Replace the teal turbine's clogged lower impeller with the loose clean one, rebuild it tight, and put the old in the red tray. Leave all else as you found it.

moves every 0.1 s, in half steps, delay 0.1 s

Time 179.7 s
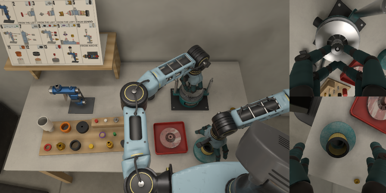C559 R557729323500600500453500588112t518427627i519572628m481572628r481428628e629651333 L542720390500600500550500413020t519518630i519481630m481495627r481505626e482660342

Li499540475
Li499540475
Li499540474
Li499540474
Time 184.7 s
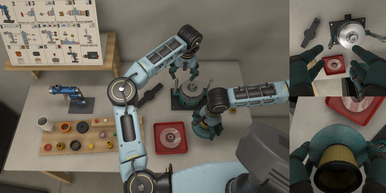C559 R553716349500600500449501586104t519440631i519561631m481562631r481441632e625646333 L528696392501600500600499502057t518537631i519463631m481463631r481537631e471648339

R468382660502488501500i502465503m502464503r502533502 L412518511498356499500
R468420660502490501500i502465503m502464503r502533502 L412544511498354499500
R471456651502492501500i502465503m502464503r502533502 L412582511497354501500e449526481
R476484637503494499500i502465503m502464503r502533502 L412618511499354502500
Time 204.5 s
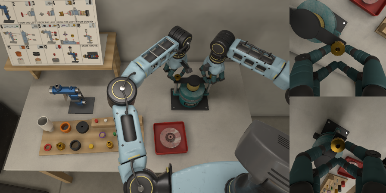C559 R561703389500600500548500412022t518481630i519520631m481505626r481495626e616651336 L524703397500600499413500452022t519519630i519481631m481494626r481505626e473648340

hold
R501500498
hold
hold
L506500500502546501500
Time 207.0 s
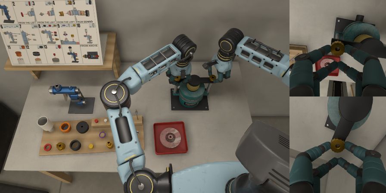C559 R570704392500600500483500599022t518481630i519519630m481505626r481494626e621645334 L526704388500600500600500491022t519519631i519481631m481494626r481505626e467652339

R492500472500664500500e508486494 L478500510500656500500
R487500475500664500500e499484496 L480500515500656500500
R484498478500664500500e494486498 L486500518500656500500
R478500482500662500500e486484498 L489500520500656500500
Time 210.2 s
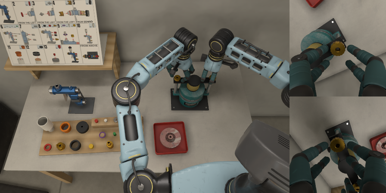C559 R561704393500600500469500405037t518474631i519526631m481526631r481474631e613650337 L528704397500600500411500546036t519526631i519474631m481474631r481526631e476650341

R507498473500340500500t500505500i500495500m500494500r500505500e521504499 L476498496500340500500t499494500i500506500m500505500r500494500
R507498479500382500500t500511500i500489500m500489500r500511500 L481498494500382500500t499497500i500503500m500502500r500497500e489490496
R504498487500430500500t500509500i500491500m500492500r500508500 L489498494500430500500t500492498i500513497m500512497r500488497
Rt500504499i500492498m500493498r500507498 Lt500495500i500505500m500504500r500495500
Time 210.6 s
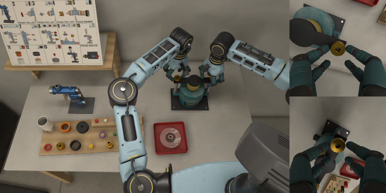C559 R561704389500600500554500416027t518479631i519522631m481520631r481480631e618651336 L524704397500600500408500460029t518523631i519477631m481477631r481522631e473648340

Rt500510496i500482493m500486494r500514494 Lt500501500i500499500m500504500
Rt500516492i500472487m500477488r500523488 Li500499500m500502501r500498501
Rt500517493i500472487 Lt500501500m500503501r500497501
Rt500519492i500470486m500485492r500515492 Lm500503501
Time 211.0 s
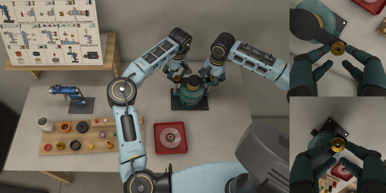C559 R561704388500600500561500421023t518481630i519520631m481506625r481494625e618651336 L524704397500600500412500453029t518523631i519477631m481483630r481517631e473648340

Rm500487494r500513494 Lt500493498i500511497m500508497r500491497
Lt500485495i500522492m500518492r500481491
Rt500518493 Lt500480492i500530486m500525486r500474485
Li500529487m500520489r500480489
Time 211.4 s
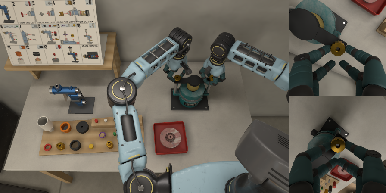C559 R561704388500600500561500421023t518481630i519520631m481505626r481494626e618651336 L524704397500600500412500453024t518520630i519480631m481493627r481505627e473648340

Lt500481493
Lm500516491
hold
hold
R498498506500548500500 L508498501500550500500
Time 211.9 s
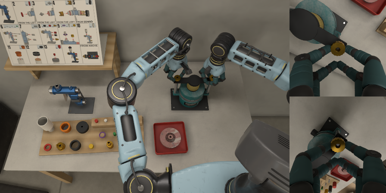C559 R561704388500600500561500421023t518481630i519520631m481505626r481494626e618651336 L524704397500600500412500453023t518520630i519481631m481494627r481504627e473648340

R494498513500598500500 L516498501500598500500
R494498519500640500500 L523498501500640500500
R497498522500658500500e472496501 L524498497500658500500
R503498522502664501500e476494503 L526498492500664500500
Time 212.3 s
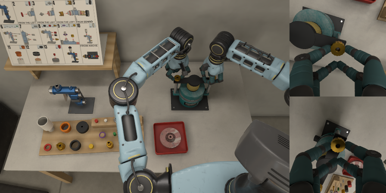C559 R560704391500600499517499402023t518481630i519520631m481505626r481494626e615651337 L526704398500600500400500499023t518520630i519480631m481494627r481504627e475649340

R508498521503666499500e476492503 L523498487500666500500
R513498519503668499500e485496501 L521498482500668500500
R518498516500668500500e492498499 L516498476500668500500
R522498511502668501500e500498500 L513498473500668500500i500530486
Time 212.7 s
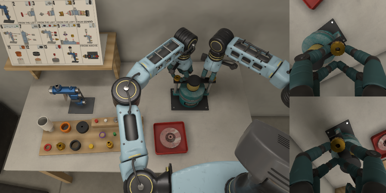C559 R561704394500600500444500417023t518481630i519520631m481505626r481494626e613650337 L530704396500600500427500569023t518519630i519480631m481494627r481504627e476650341

R525498506500666500500e504496499 L508498471500668500500
R525498500500666500500e511496499 L501498471500666500500
R527498496500668500500e515494499 L495498471500666500500
R525498489501668498500e521492494 L490498473500666500500
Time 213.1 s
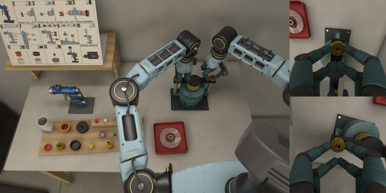C559 R565704396500600500400500502023t518481630i519520631m481505626r481494626e615649336 L531704392500600500518500598023t518519630i519480631m481494627r481504627e474651340

R522498484501668498500e523490493 L485498476500668500500
R519498481500668500500e525490494 L479498480500668500500
R514498477500666500500e523488493 L475498486500668500500
R511498474500666500500e521486492 L473498491500668500500
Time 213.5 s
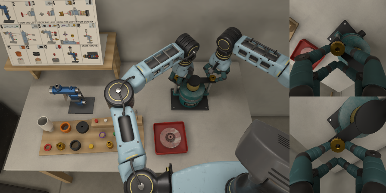C559 R569704394500600500438500579023t518481630i519520631m481505626r481494626e619647335 L529704389500600500588500548023t518519630i519480631m481494627r481504627e469652339

R505498472500668500500e519488494 L473498498500668500500
R499498472500668500500e515486492 L474498502498668499500
R492498472500668500500e508486494 L476498509498668499500
R487498475500668500500e502484494 L479498514500666500500
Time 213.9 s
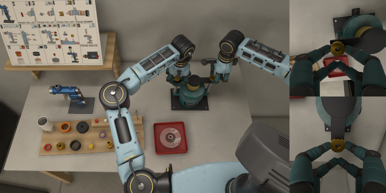C559 R570704391500600500511500599023t518481630i519520631m481505626r481494626e622645334 L525704388500600500596500473023t518519630i519480631m481494627r481504627e467653339

R482498477500668500500e493480496 L482498517501666498500
R478498482502668501500 L487498521501668498500
R477498488502668501500 L492498523500668500500
R475498494502668501500 L498498525500668500500
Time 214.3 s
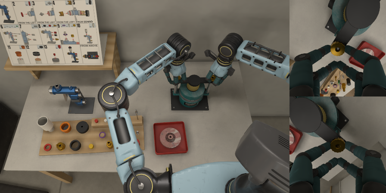C559 R568704387500600500584500554023t518481630i519520631m481505626r481494626e622642333 L522704391500600500540500408023t518520630i519480631m481494627r481504627e466653339

R476498496500652500500t501514496i499477491m500490495r500510495e472488501 L503498522500652500500t500486495i500523490m500512493r500488493
R490498499500570500500t500505499i500492498m500496499r500504499e485496501 L501498509500570500500t500495499i500508498m500504498r500496498
R504498499500474500500t500499500i500501500m500501500r500499500 L500498494500474500500t500501500i500499500m500499500r500501500
R517498499500394500500t500497500i500503500m500503500r500497500e513510500 L498498480502394501500t500503500i500497500m500497500r500503500
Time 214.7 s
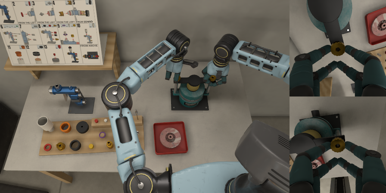C559 R564704387500600500598500480024t518480631i519521631m481506627r481494627e619640334 L522704395500600500465500407024t518521631i519480631m481493627r481505627e469654340

R525498502500354500500t500495500i500505500m500505500r500495500e519514500 L501500473502354501500t500505499i500495499m500495500r500505500
R525498506500340500500t500493500i500506499m500513502r500487502e516516501 L505500472500340500500t500507500i500493500m500487502r500515502
R522500511500334500500i500504499m500515503r500486503e509520503 L511500472500336500500i500496500m500486503r500516503
R518500514500334500500t500499500i500501500m500513503r500487503e504524506 L516498476500334500500t500500501m500488503r500514503
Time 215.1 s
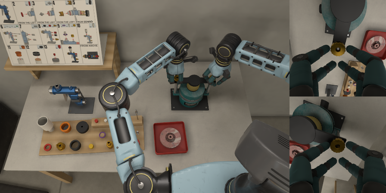C559 R567704387500600500587500550036t518474631i519526631m481514628r481486628e622642333 L522704391500600500535500406036t518527630i519475631m481485628r481514628e466654339

R515500520500332500500m500509502r500491502e496522507 L519498481500332500500m500492502r500509502
R510500522498332499500m500505502r500495502e490522505 L522498484500332500500
R504498525500332500500m500503501r500497501e480520508 L525498489500332500500m500497501e515490505
R497498522500334500500e476520509 L525498496500332500500e521490507
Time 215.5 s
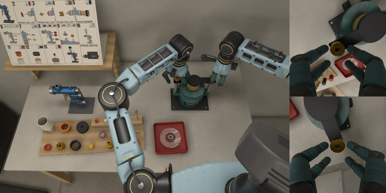C559 R570704391500600500516500599036t518474631i519526631m481525631r481475631e621645334 L525704389500600500595500468036t518526631i519474631m481476631r481525631e467653339

R493498521500334500500e472518510 L527498502500332500500e527490507
R487500519500332500500e467518510 L525500508500332500500
R482500515500332500500e465516510 L522500511500332500500
R477500511500332500500e463516509 L518498516500334500500
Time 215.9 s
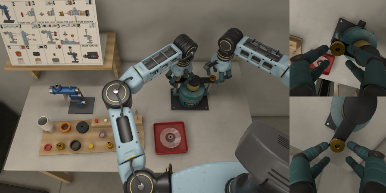C559 R568704394500600500434500575036t518474631i519526631m481525631r481475631e618648336 L529704389500600500585500553035t518526631i519474631m481474631r481525631e471651340

R475498506500332500500e466514506 L513498519502334501500
R475498500500332500500e471514505 L508498521502334501500t500501500
R477498494500334500500e475510504 L503498524502332501500
R476498490500334500500e480506502 L497498522500332500500
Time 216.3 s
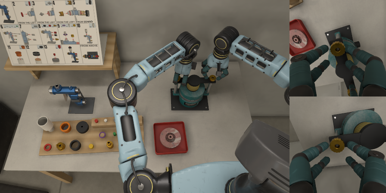C559 R565704396500600500400500507036t518474631i519526631m481525631r481475631e614649336 L531704392500600500523500597036t518526631i519474631m481474631r481525631e474651340

R478500484500334500500 L491500522500332500500
R481500481500332500500 L486500518500334500500
R485500476500332500500 L482500515500334500500
R492498474500332500500e508504501 L478498510500334500500
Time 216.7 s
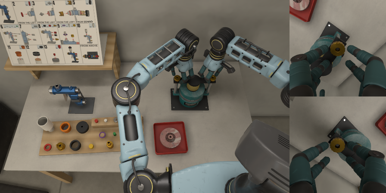C559 R562704394500600500432500427036t518474631i519526631m481525631r481475631e613650337 L530704396500600500439500579036t518526631i519474631m481474631r481525631e476650341

R497498472500334500500e515500499 L475498504500332500500
R503496472500334500500e520498498 L475498500500332500500
R505498472500342500500t501505500i500494500m500495500r500505500e521506499 L476496496500340500500t500494500i500505500m500506500r500495500
R507498479500382500500t501503500i500497500m500498500r500502500e515506501 L483498494500382500500t500488500i500511500m500511500r500489500
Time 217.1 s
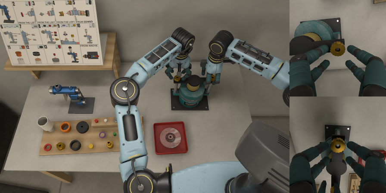C559 R561704391500600500513500401036t518474631i519526631m481525631r481475631e615651337 L526704397500600500400500503036t518526631i519474631m481474631r481525631e475649340

R504500487500430500500t500507498i500488497m500488497r500512497e509504499 Lt500494500i500506500m500505500r500495500
Rt500504500i500495500m500496500r500504500 L495500496500470500500t500496498i500507498m500508497r500493498
Rt500499501i500500501m500496501r500503501 Lt500489495i500517493m500515493r500485494
Ri500501500m500498501r500501501 Lt500482492i500527488m500525488r500476489
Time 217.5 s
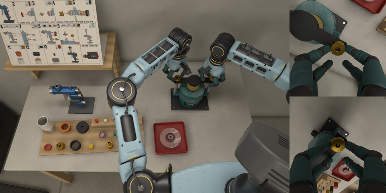C559 R561704388500600500560500420027t519479630i519522631m481518630r481482630e618651336 L524704397500600500411500454025t518521631i519479631m481483630r481517630e473649340

Rm500497501r500503501 Li500527488r500479490
Rt500503499i500494498m500496499r500504499 Lt500486495i500521492m500507497r500493497
Rt500511497i500482495m500486495r500514495 Lt501485495i500523491m500508497r500492496
Rt500518493i500473489m500477489r500522489 Lt501490497i500515495m500500501r500499500
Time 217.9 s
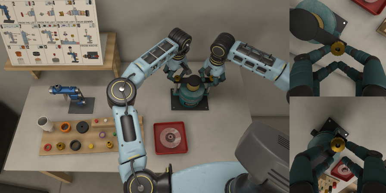C559 R561704388500600500561500421027t519478631i519522631m481515631r481485631e618651336 L524704397500600500412500453023t518519630i519480630m481495626r481506626e473649340

Rt500519492i500470486m500477487r500523487
Rt500520492i500469486m500483490r500517491 Lt500492498i500513496m500499501r500501501
Rt500519493
R503498499
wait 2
R498498506500548500500 L508498501500548500500
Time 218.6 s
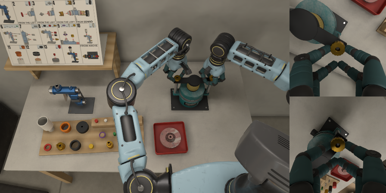C559 R561704388500600500561500421023t518481630i519520631m481505627r481494627e618651336 L524704397500600500412500453024t519520631i519480631m481493627r481508627e473649340

R496498513500598500500 L516500501500598500500
R496498520500640500500e472498503 L523500501500640500500
R499498523502658501500e471496505 L527500496502658501500t500491498i500516495m500502499r500498499
R504498525502666501500e476494503 L526498492502664501500t500489496i501518493m500505497r500495497
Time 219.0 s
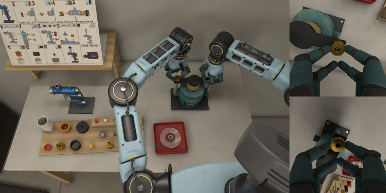C559 R560704390500600499518499402023t518481630i519520631m481505627r481494627e614651337 L526704398500600500400500499024t519520630i519480631m481493627r481508627e475650340

R510498522502668501500e480500504 L526498485502666501500t500487496i501521492m500508496r500492496
R515498520502668501500e487500502 L521500480500668500500t500485495i501524490m500510495r500490495
R520498517500668500500e492498499 L518500477500668500500t500484494i501527488m500511494r500488494
R523498512500668500500e498496499 L513498473500668500500t500482493i501529487m500513493r500486493
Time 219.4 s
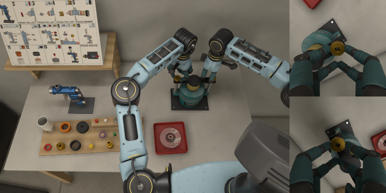C559 R561704394500600500445500417023t518481630i519520631m481505627r481494627e613651337 L529704397500600500427500569023t519519630i519480631m481494626r481506627e476650341

R525498506501668498500e503494497 L508498471500668500500
R527498501501670498500e512494496 L501498471502668501500
R527498494501670498500e516494497 L495498471500668500500i501529487
R525498487500670500500e522492497 L488498473500666500500
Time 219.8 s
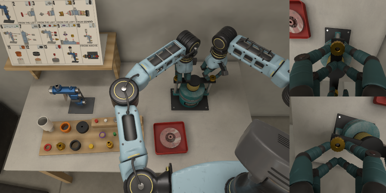C559 R565704396500600500400500490023t518481630i519520631m481505627r481494627e614649337 L531704393500600500508500600022t519519630i519480631m481495626r481506627e475651341

R523498482500668500500e527494494 L485500476500666500500
R520498477500668500500e527490494 L479500480500666500500i501529487
R515498473500668500500e525488494 L475500486500668500500t499482493i501529486
R509498472500668500500e521484492 L473498491500668500500
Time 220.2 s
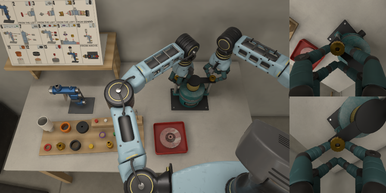C559 R569704394500600500438500578023t518481630i519520631m481505627r481494627e619647335 L529704389500600500588500548022t519519630i519480631m481495626r481506627e469652339

R504500470500668500500e519488494 L474498496500668500500i501529486
R495500469500668500500e513486494 L474500502500668500500i501529486
R490498472500668500500e509484492 L474500508500668500500i501529486
R485498474500668500500e499484496 L479500514498668499500i501529486
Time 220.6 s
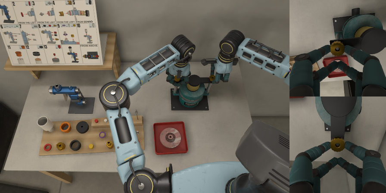C559 R570704390500600500522500598023t518480630i519520631m481505627r481494627e622645334 L525704389500600500593501462022t518519630i519480631m481495626r481506627e466653339

R480500479501668503500e494486498 L482500517498668499500i501529486
R476500484502668501500e486482498 L487500521500666500500i501529486
R475500487502668501500e481484500 L492500523500668500500i501529486
R473498493500668500500e475486500 L498500525500668500500i501529486
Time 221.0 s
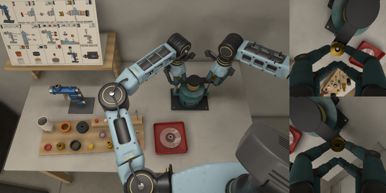C559 R568704387500600500584500555023t518480630i519520631m481505627r481494627e622643333 L522704391500600500540500408022t518519630i519480631m481495626r481506627e466654339

R475498498501652503500t500514495i499476490m500488494r500512494e474488502 L503500522500652500500t500487495i501523491m500510495r500490495
R487498500499570502500t500505498i500492497m500496498r500504498e485496501 L501500509500570500500t500495499i500508498m500503499r500497499
R504498499499474502500t500499500i500501500m500501500r500499500e502504501 L500498494500474500500t500501500i500499500m500499500r500501500
R516498501500396500500t500497500i500503500m500503500r500497500 L498498480500394500500t500503500i500497500m500497500r500503500
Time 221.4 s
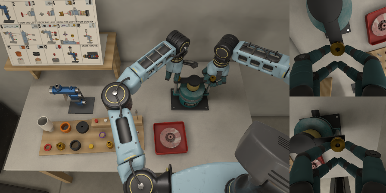C559 R564704386500600500598500480024t518480630i519520631m481505627r481494627e619640333 L522704395500600500464500407023t518519631i519480631m481494627r481506627e469654340

R524500504500354500500t500495500i500504500m500505500r500495500 L500500475500354500500t500504500i500495500m500495500r500505500
R525500506500340500500t500492500i500506500m500514502r500486502e516520503 L505500472500340500500t500507500i500493500m500487502r500513502
R522500509500334500500t501496500i500503500m500515503r500485503e509518503 L511498474500334500500i500495500m500485503r500515503
R518498514500334500500m500513503r500487503e503518503 L514498477500332500500t501502500i500499500m500487503r500513503
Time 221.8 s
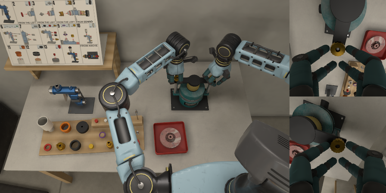C559 R567704387500600500591500541034t518475631i519525631m481511628r481488628e622643334 L522704392500600500525500403033t518524631i519475631m481489627r481511627e467654339

R515500520500332500500m500509502r500492502e496520505 L519498481500332500500m500491502r500509502
R510500522500332500500e489520507 L522498484500334500500
R504500525500332500500r500497501e482520509 L527498490500334500500t500499500m500497501r500503501
R499500523500334500500e475520511 L527498496500332500500
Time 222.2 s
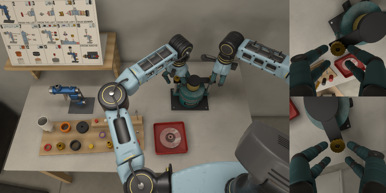C559 R570704391500600500516500599037t519473631i519526631m481525631r481476631e622646334 L525704389500600500595500468037t519527631i519474631m481475630r481525630e467653339

R492498523500334500500e472520510 L527498501500332500500
R486498518500332500500e468518508 L525500506500332500500
R482498515500332500500e466514508 L522500511500332500500
R480498510500332500500 L518500516500332500500
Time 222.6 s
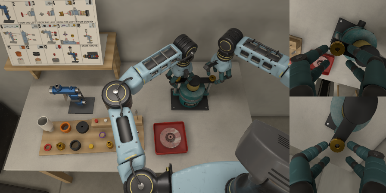C559 R568704394500600500434500575037t519473631i519526631m481525631r481474631e618648336 L529704389500600500585500553036t519526631i519474631m481474631r481526631e471652340

R477500507500332500500 L513498519500334500500
R475500500500332500500 L508498521500334500500
R474500496500334500500e473508504 L501498523500334500500
R474498489500334500500e480504502 L496500524500332500500
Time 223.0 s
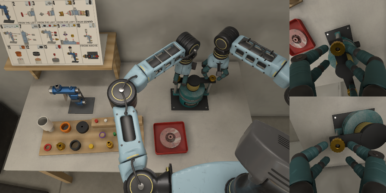C559 R565704396500600500400500495037t519473631i519526631m481525631r481474631e614650337 L531704392500600500512500599036t519526631i519474631m481474631r481526631e475652341

R476498484500334500500e487500500 L491500522500332500500
R482498479500332500500 L486498518499332502500
R487500477500332500500 L482498515499334502500e509488499
R492500474500332500500 L480498510501334503500e503490499
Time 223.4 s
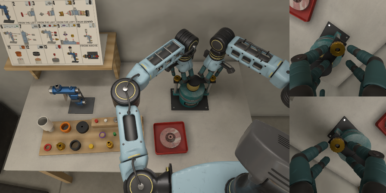C559 R561704394500600500440500420037t519473631i519526631m481525631r481474631e613650337 L530704396500600499431501572036t519526631i519474631m481474631r481526631e476651341

R497500472500334500500 L477498505502334501500e492490497
R501498471500334500500 L473498499502332501500
R505496472500342500500t500505501i500494500m500495501r500506500 L474496496500340500500t500494500i500506500m500505500r500494500
R506498481500382500500t500511501i500488500m500489501r500511500 L481498494500382500500t500497500i500503500m500502500r500497500
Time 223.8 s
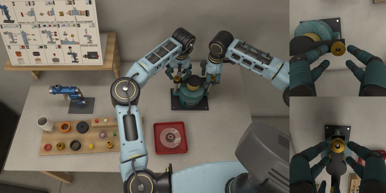C559 R561704390500600500524500403037t519473631i519526631m481525631r481474631e616651336 L526704397500600500400500492036t519526631i519474631m481474631r481526631e474649340

R506500487500430500500t500511500m500490500 L489500494500430500500t500492498i500512497m500512497r500488497
Rt500504499i500492498m500492498r500508498 Lt500495500i500505500m500504500r500495500
Rt500509495i500482492m500486493r500515493 L499500497i500499500m500504500r500496500
Rt500516492i500472486m500478488r500522488 Lt500502500m500502501r500498501
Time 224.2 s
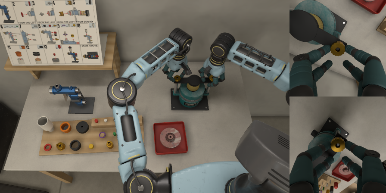C559 R561704388500600500560500420025t519480632i519521632m481516631r481484631e618652336 L524704397500600500411500454025t519521630i519479630m481482630r481518630e473649340

Rt500518492i500472486m500479489r500521489 Lt500502500m500503501r500497501
Rt500520492i500471486m500485492r500515492 Lm500503501
Rr500514493 Lt500491498i500511497m500509497r500491497
Lt500484495i500522492m500518491r500481491
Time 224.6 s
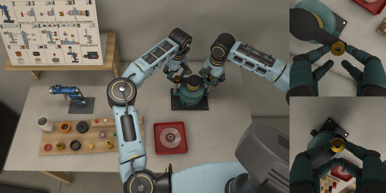C559 R561704388500600500561500421022t519480630i519519631m481506626r481495626e618652336 L524704397500600500412500453029t519522631i519477631m481484631r481516631e473649340

Rt499519493i500470486 Lt500479492i500529488m500524487r500475486
R501498498 Lm500518490r500481489
Lt500480492i500528487m500516492
hold
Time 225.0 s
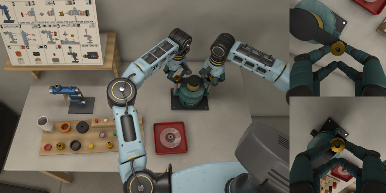C559 R561704388500600500561500420022t518481630i519519631m481506626r481495626e618652336 L524704397500600500412500453022t519519630i519480630m481494627r481505627e473649340

hold
R496498505500548500500e485494501 L508498501500548500500
R494498513500598500500 L516498501500598500500
R494498519500640500500 L523498501500640500500
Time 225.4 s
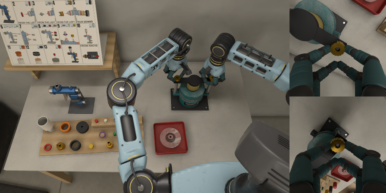C559 R561704389500600500552500415022t518481630i519519631m481506626r481495626e617651336 L524704397500600500408500462022t519519630i519480630m481494627r481505627e474649340

R497498522502658501500e474496502 L526498498500658500500
R503498524502664501500e477492501 L526498492500664500500
R508498521502666501500 L526498485500666500500
R512498521502666501500 L521498480500668500500
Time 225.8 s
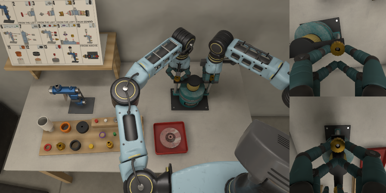C559 R561704392500600500484500401022t518481630i519519631m481506626r481495626e614651337 L528704397500600500405500531022t519519630i519480630m481494627r481505627e476650341

R518498516500666500500 L518498477500668500500
R521498513500666500500e496498501 L513498473500668500500
R525498508501668498500e503494497 L508498471500666500500
R527498502501668498500t501518493i499470485e509490497 L501498471500666500500
